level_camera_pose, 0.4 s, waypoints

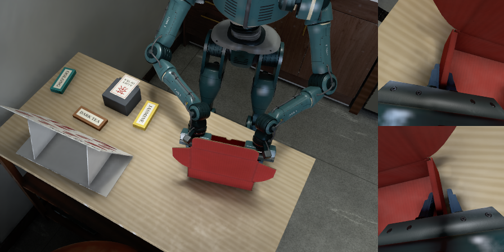R 27 1292 741, -12 88 -46, -97 0 24, 31. L 260 1292 688, -11 87 -47, -98 -1 21, 10. Base. Camera 1314, 1 82 57, 100 -1 0
R507823435488588454403500524031 L565823422489587453402499521010 B500500500

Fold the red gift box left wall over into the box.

R507809441488587452403499523044 L565826421489586451402499520000
